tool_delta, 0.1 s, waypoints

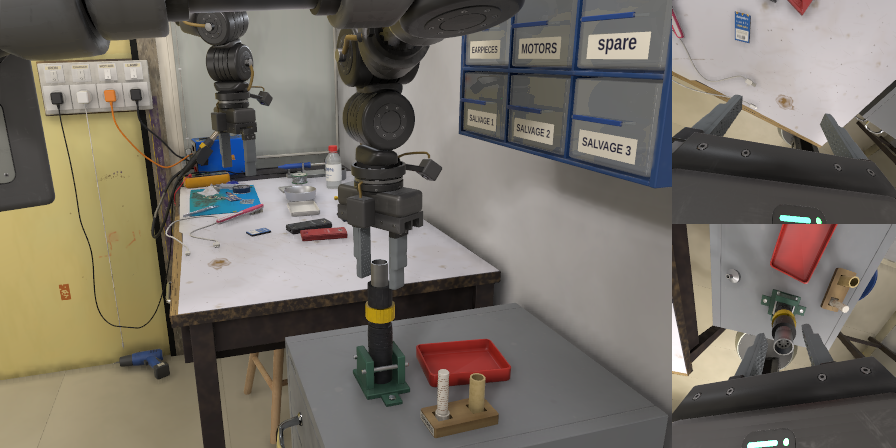R 51 289 712, 0 100 0, 69 0 -73, 49. L -213 222 1170, 0 100 0, 55 0 -83, 110. Base. Camera 460, -1 29 96, 100 3 0

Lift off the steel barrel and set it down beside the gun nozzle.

R500500501500500498500 L500500500 B500500500
